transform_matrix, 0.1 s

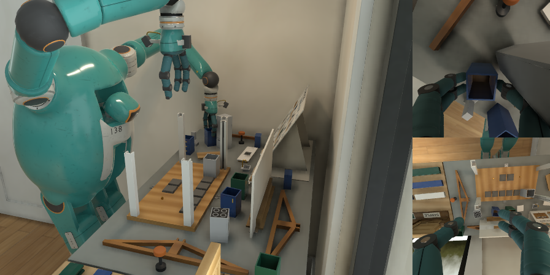R 409 -160 386, 0 0 -100, 0 100 0, 61, tips 0 -40 146, 12 39 147, -12 39 147. L 312 457 50, 0 0 -100, 58 -82 0, 48, tips 0 33 145, 12 -32 146, -12 -32 146. Base. Camera 759 -970 584, -29 89 -35, 95 31 -1
right matrix: -1.000 0.001 0.000 0.409 0.001 1.000 0.001 -0.160 0.000 0.001 -1.000 0.386; gripper: 0.061; thumb: 0.000 -0.040 0.146; index: 0.012 0.039 0.147; middle: -0.012 0.039 0.147
left matrix: 0.816 0.578 0.001 0.312 0.578 -0.816 -0.004 0.457 -0.001 0.004 -1.000 0.050; gripper: 0.048; thumb: 0.000 0.033 0.145; index: 0.012 -0.032 0.146; middle: -0.012 -0.032 0.146
base: 0.000 0.000 0.000

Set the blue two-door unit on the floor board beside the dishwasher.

right gripper: 0.062
left matrix: 0.816 0.579 0.001 0.312 0.579 -0.816 -0.004 0.457 -0.002 0.004 -1.000 0.050; gripper: 0.027; thumb: 0.000 0.017 0.142; index: 0.012 -0.020 0.144; middle: -0.012 -0.020 0.144
